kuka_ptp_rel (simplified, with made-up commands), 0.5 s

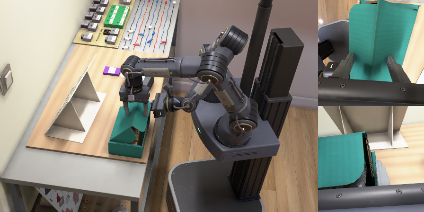R joints -85 65 -36 120 -86 49 160, 442 -7 106, 89 -34 -29, -36 -93 -2, 18. L joints -16 34 10 85 -24 77 -75, 468 86 162, -9 3 -100, 94 -34 -9, 65. Torso joints 471. Base. Camera 697 1330 1330, -19 -72 -67, -98 20 6

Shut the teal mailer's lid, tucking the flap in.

R: PTP_REL {A1 -2.85, A2 -6.62, A3 8.78, A4 4.05, A5 5.85, A6 8.11, A7 -2.74}
R: GRIP(0.0)
L: PTP_REL {A1 0.01, A2 0.12, A3 0.01, A4 -0.23, A5 0.06, A6 0.17, A7 -0.04}
L: GRIP(65.3)
